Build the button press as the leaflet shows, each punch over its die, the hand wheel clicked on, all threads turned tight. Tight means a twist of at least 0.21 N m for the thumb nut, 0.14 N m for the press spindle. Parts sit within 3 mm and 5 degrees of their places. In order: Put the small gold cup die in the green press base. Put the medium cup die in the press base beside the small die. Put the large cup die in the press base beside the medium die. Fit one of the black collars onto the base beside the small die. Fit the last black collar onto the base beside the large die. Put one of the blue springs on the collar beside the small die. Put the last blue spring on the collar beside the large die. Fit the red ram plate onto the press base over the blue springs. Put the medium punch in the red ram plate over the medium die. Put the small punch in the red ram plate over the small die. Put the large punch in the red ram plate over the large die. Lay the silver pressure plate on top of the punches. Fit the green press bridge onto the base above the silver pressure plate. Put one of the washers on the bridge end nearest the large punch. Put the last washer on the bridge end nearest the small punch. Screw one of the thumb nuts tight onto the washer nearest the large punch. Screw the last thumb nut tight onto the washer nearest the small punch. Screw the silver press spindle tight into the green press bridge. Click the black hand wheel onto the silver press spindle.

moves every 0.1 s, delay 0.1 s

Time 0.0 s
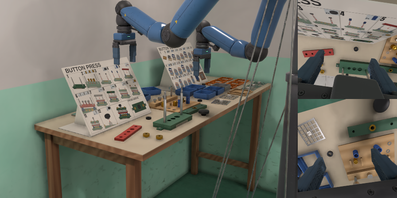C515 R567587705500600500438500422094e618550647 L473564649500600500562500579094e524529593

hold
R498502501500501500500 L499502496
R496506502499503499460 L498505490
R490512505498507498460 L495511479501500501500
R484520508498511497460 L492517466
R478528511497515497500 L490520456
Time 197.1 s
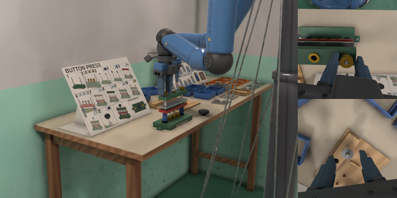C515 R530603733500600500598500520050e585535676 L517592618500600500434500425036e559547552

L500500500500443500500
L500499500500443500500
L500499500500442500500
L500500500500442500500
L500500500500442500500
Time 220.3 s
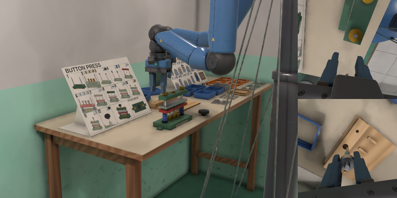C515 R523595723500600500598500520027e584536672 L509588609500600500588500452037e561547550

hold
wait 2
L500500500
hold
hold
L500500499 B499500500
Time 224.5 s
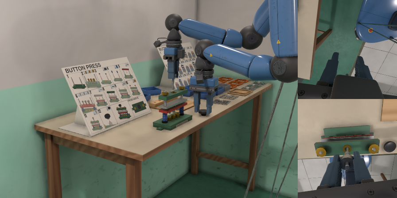C515 R526578634500600500547500588027e604534623 L551599574500600500588500452037e603546514

hold
hold
R501501499
R502503498
R503504497
R502504498
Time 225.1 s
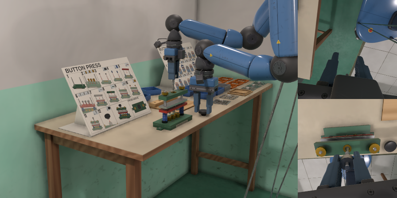C515 R527579633500600500547500588027e604534623 L551599574500600500588500452037e603546514

R501505499
R501505500
R501505500
R501505500
R500505500
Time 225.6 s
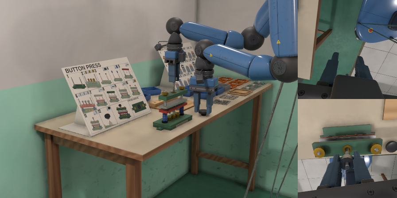C515 R527582633500600500547500588027e605535622 L551599574500600500588500452037e603546514

R500505500
R500505500
R500505500
R500505500
R500505500
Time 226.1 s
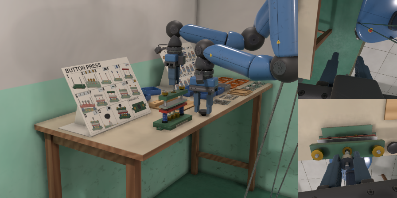C515 R527585633500600500547500588027e606535622 L551599574500600500588500452037e603546514

R500505499
R500504499
R501503500
hold
R500500500
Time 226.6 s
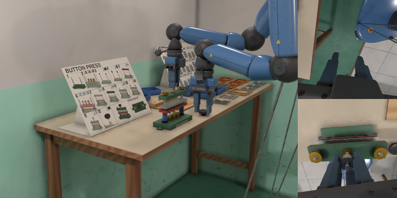C515 R527588633500600500547500588027e606535622 L551599574500600500588500452037e603546514

hold
hold
R500500500500524500500
R500500500500549500500
R500500500500556500500
R500500500500556500500
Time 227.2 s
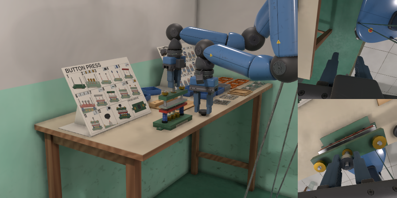C515 R527588633500600500582500557027e606535622 L551599574500600500588500452037e603546514

R501500500500556500500
R501500500500557500500
R501500500500557500500
R501500500500557500500
R501500500500556500500
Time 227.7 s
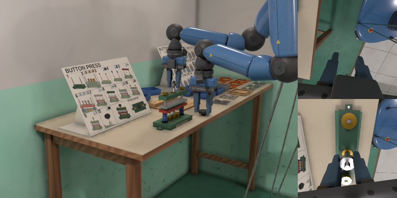C515 R527588633500600500588500453027e606535622 L551599574500600500588500452037e603546514

R501500500500556500500
R502500500500557500500
R502500500500557500500
R502500499500557500500
R502500499499557500500
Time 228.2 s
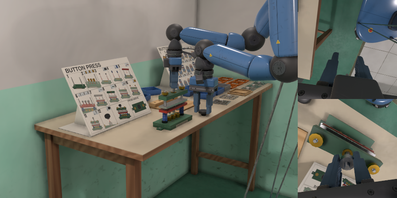C515 R527588633500600500499500400027e606535622 L551599574500600500588500452037e603546514

R502500499499556500500
R502500499500556500500
R502500499499557500500
R502500499499557500500
R501500498499557500500
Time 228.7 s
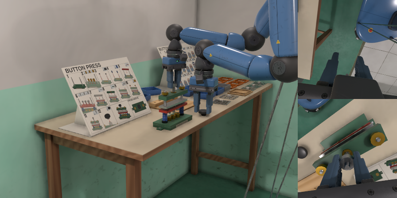C515 R527588633500600500411500455027e606535622 L551599574500600500588500452037e603546514

R501500498499557500500
R501500498500556500500
R501500498500556500500
R501500499499557500500
R500500499500557500500
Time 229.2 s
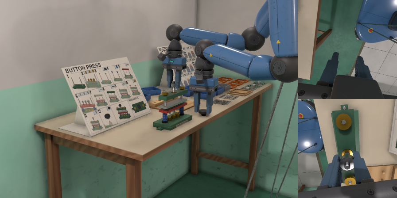C515 R527589633500600500419500559027e606535622 L551599574500600500588500452037e603546514

R500500499500556500500
R500501499500553501510
R500501499500534500509
R500500499500512500500
hold
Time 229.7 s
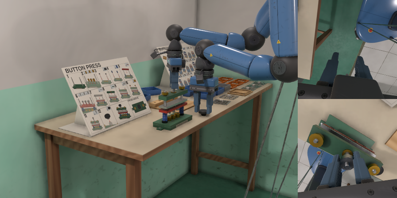C515 R527589633500600500490500600027e606535622 L551599574500600500588500452037e603546514

hold
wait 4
R500500500
hold
R500500501
R500500501
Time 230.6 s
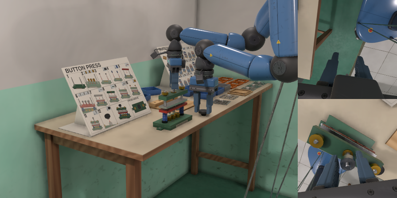C515 R527589633500600500490500600036e606535622 L551599574500600500588500452037e603546514

hold
hold
R500500500500475500500
R500500500500451500500
R500500500500443500500
R501499500500442500500
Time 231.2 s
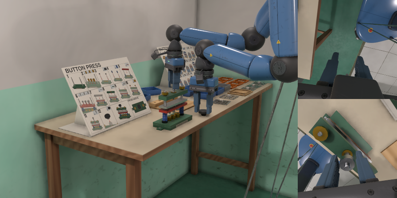C515 R527589633500600500455500589036e606535622 L551599574500600500588500452037e603546514

R501499500500442500500
R500500500500442500500
R500500500500442500500
R500500500500442500500
R500500500500442500500
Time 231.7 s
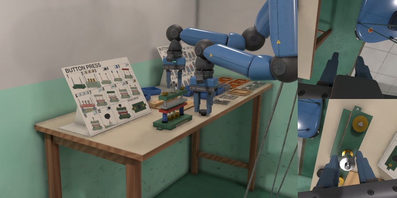C515 R527589633500600500400500498036e606535622 L551599574500600500588500452037e603546514

R500500500500442500500
R500499500500442500500
R500499500500443500500
R500500500500443500500
R501500500500442500500
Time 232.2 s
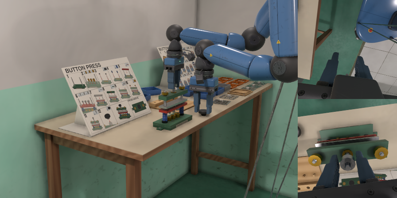C515 R527589633500600500458500409036e606535622 L551599574500600500588500452037e603546514

R500500500500442500500
R500500500501442500500
R500499499501442500500
R500499499500442500500
R500500500500442500500
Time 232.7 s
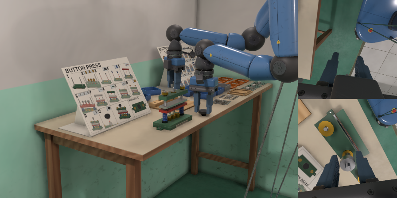C515 R527589633500600500563500422036e606535622 L551599574500600500588500452037e603546514

R501500500500442500500
R501500500500442500500
R500500500500442500500
R500500500500442500500
R500499500500442501500
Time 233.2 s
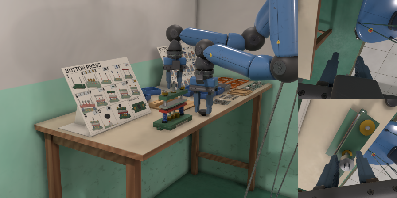C515 R527589633500600500597500523036e606535622 L551599574500600500588500452037e603546514

R500499500500442501500
R500500500500446500481
R500500500500466500500
R500500500500488500500
hold
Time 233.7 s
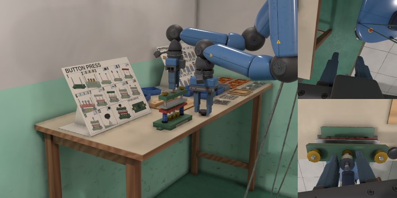C515 R527589633500600500537500593029e606535622 L551599574500600500588500452037e603546514

hold
hold
hold
R501500500500525500500
R501500500500550500500
R501500500500557499500
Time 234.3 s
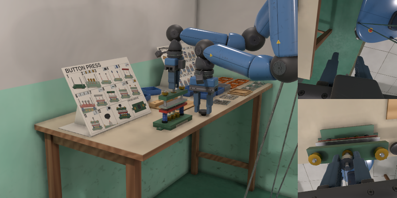C515 R527589633500600500559500581027e606535622 L551599574500600500588500452037e603546514

R501500500500557500500
R501500500500558500500
R501500500500558499500
R501500500500558500500
R501500500500558500500
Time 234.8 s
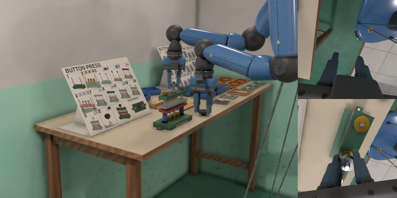C515 R527589633500600500599500483027e606535622 L551599574500600500588500452037e603546514

R501500500500558500500
R501500500499558500500
R501500500499558500500
R501500500500558500500
R501500500500558500500
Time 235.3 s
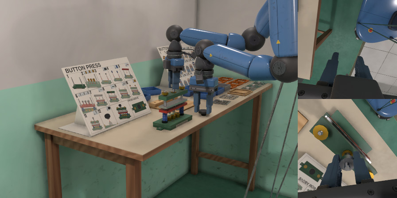C515 R527589633500600500528500404027e607535622 L551599574500600500588500452037e603546514

R501500500499558500500
R501500500499558500500
R501500500500558500500
R501500500499558500500
R501500500499558500500
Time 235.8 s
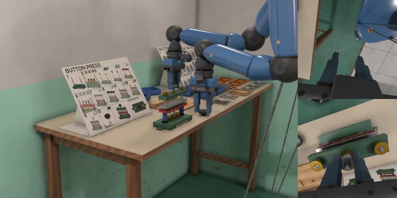C515 R527590633500600500426500433027e606535622 L551599574500600500588500452037e603546514

R501500500500558500500
R501500500500558500500
R501500500500558500500
R501500500500558500500
R501500500500558500500
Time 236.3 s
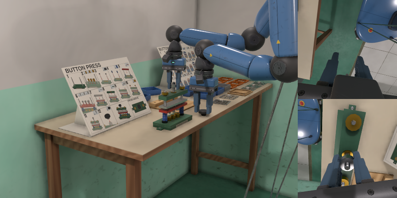C515 R527590633500600500407500538027e606535622 L551599574500600500588500452037e603546514

R501500500500558500500
R501500500500558500500
R501500500500554500510
R501500500500534500509
R501500500500512500500
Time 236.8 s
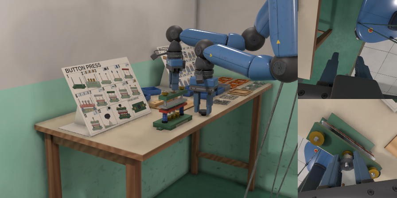C515 R527590633500600500486500599027e606535622 L551599574500600500588500452037e603546514

R500499500
hold
R499499500500500500500
hold
R500500500
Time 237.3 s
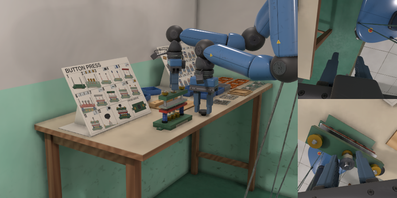C515 R527590633500600500491500600036e606535622 L551599574500600500588500452037e603546514

hold
hold
R500500500500475500500
R500500500500450500500
R500499500500443500500
R500499500500443500500
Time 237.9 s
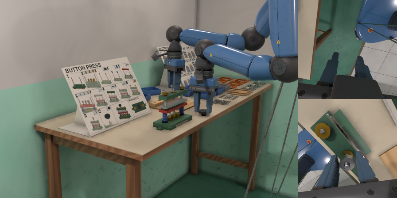C515 R527590633500600500445500584036e606535622 L551599574500600500588500452037e603546514

R500500500500442500500
R500500500500442500500
R501500500500442500500
R501500500500442500500
R500500500500442500500
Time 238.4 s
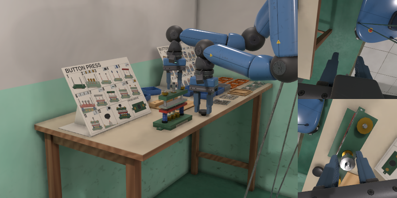C515 R527590633500600500401500487036e606535622 L551599574500600500588500452037e603546514

R500499500500442500500
R500499500500442500500
R500500500500442500500
R500500500500442500500
R500500500500442500500
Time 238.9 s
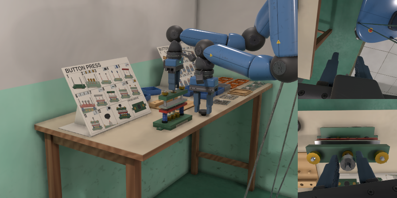C515 R527590633500600500469500405036e606535622 L551599574500600500588500452037e603546514

R500500500500443500500
R500499500500443500500
R500499500500442500500
R500500500500442500500
R500500499500442500500
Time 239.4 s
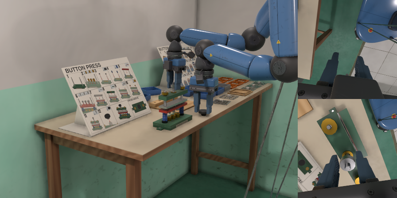C515 R527590633500600500571500430036e606535622 L551599574500600500588500452037e603546514

R500500499500442500500
R500500500501442500500
R501499500501442500500
R501499500500442500500
R500500500500442500500
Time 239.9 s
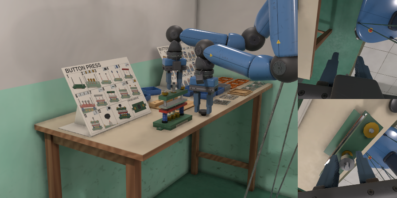C515 R527590633500600500594500534036e606535622 L551599574500600500588500452037e603546514

R500500500500442500500
R500500500500446500481
R500500500500467500500
R500500500500488500500
hold
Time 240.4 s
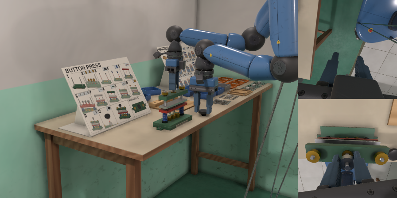C515 R527590633500600500536500593027e606535622 L551599574500600500588500452037e603546514

hold
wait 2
R500499500500525500500
R500499500500550500500
R500499500500557500500
R500499500500557500500
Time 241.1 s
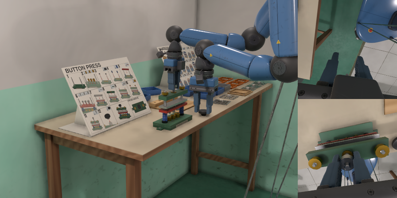C515 R527590633500600500567500574027e606535622 L551599574500600500588500452037e603546514

R501499500500558500500
R501499501500558500500
R501499501500558500500
R501499501500558500500
R501499501500558500500
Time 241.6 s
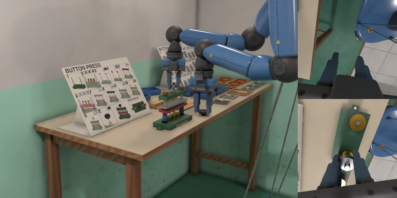C515 R527590633500600500599500483027e606535622 L551599574500600500588500452037e603546514

R501499500500558500500
R501499500500558500500
R501499500500558500500
R501500500500558500500
R501500500500558500500
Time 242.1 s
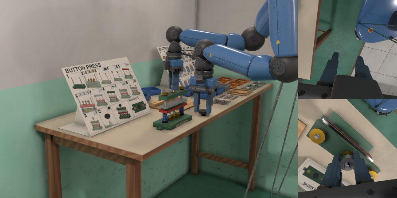C515 R527590633500600500517500401027e606535622 L551599574500600500588500452037e603546514

R501500500500558500500
R501500500500558500500
R501500500500558500500
R501500500500558500500
R501500500500558500500
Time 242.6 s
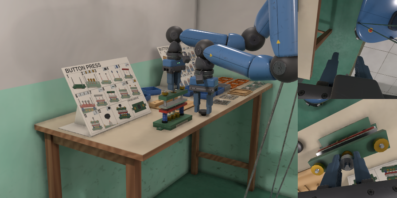C515 R527591633500600500419500442027e606535622 L551599574500600500588500452037e603546514

R501500500500558500500
R501500500500558500500
R501500500500558500500
R501500500500558500500
R501500500500558500500
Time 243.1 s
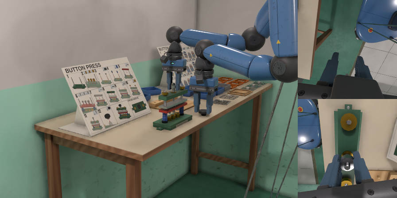C515 R527591633500600500412500548027e607535622 L551599574500600500588500452037e603546514

R501500500500558500500
R501500500500554500510
R500499500500534500509
R500499500500512500500
hold
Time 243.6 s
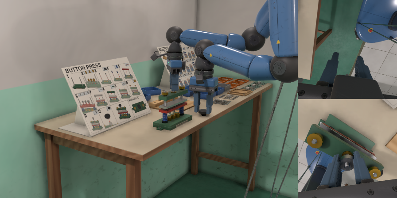C515 R527591633500600500489500599027e606535622 L551599574500600500588500452037e603546514

hold
hold
R500500500
hold
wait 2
R501500500500476500500
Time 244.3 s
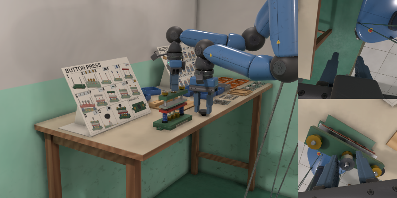C515 R527591633500600500490500600036e606535622 L551599574500600500588500452037e603546514

R500500500500451500500
R500499500500442500500
R500499500500442500500
R500500500500442500500
R500500500500442500500
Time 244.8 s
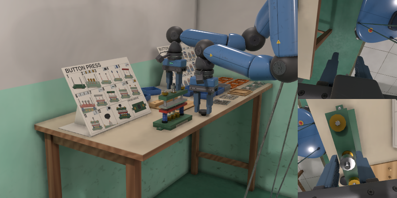C515 R527591633500600500414500552036e607535622 L551599574500600500588500452037e603546514

R500500500500442500500
R501500500500442500500
R501500500500442500500
R500499500500442500500
R500499500500442500500
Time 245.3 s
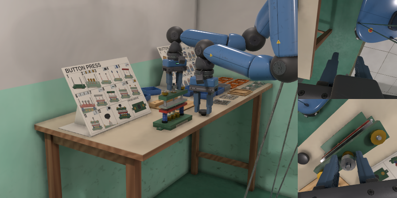C515 R527591633499600500416499446036e607535622 L551599574500600500588500452037e603546514

R500500499500442500500
R500500499500442500500
R500500500501442500500
R500500500501443500500
R500499500500443500500
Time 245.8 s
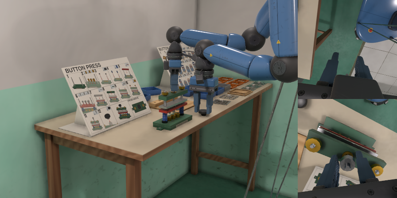C515 R527591633500600500512500401036e607535622 L551599574500600500588500452037e603546514

R500499500500442500500
R500500500500442500500
R500500500500442500500
R500499500500442500500
R500499500500442500500
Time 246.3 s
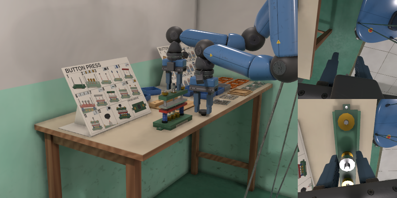C515 R527591633500600500595500468036e606535622 L551599574500600500588500452037e603546514

R500500500500442501500
R500500500500442501500
R501500500500442500500
R501500500501442500500
R500500500500446500481
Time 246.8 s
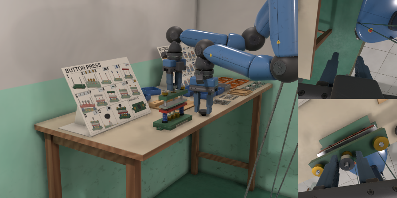C515 R527591633500600500570500571036e606535622 L551599574500600500588500452037e603546514

R500499500500466500500
R500499500500488500500
hold
hold
hold
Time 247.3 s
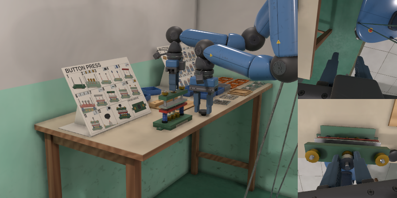C515 R527591633500600500535500594027e606535622 L551599574500600500588500452037e603546514

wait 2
R500500500500525500500
R500500500500550500500
R500500501500557500500
R500500501500557500500
R500500501500558500500
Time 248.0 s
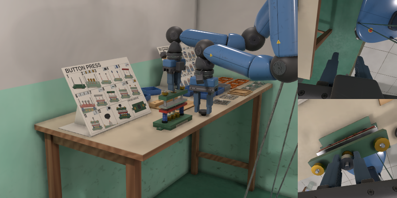C515 R527591633500600500582500557027e606535622 L551599574500600500588500452037e603546514

R501500501500558500500
R501500501500558500500
R501500501500558500500
R501500501500558500500
R501500501500558500500
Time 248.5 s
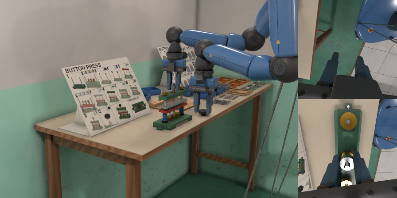C515 R527591633500600500588500452027e607535622 L551599574500600500588500452037e603546514

R501500501500558500500
R501500501500558500500
R502500500500558500500
R502500500500558500500
R502500500500558500500
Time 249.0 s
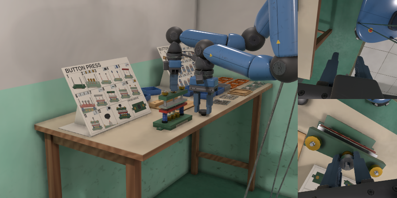C515 R527591633500600500495500400027e606535622 L551599574500600500588500452037e603546514

R502500500500558500500
R502500500499558500500
R501500500499558500500
R501500500500558500500
R501500500500558500500
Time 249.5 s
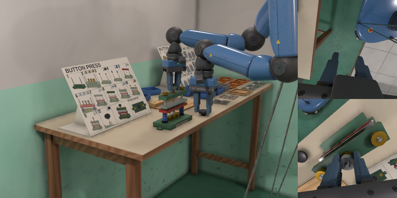C515 R527591633500600500408500461027e606535622 L551599574500600500588500452037e603546514

R501500499499558500500
R501500499500558500500
R501500499500558500500
R501500500500558500500
R500500500500558500500
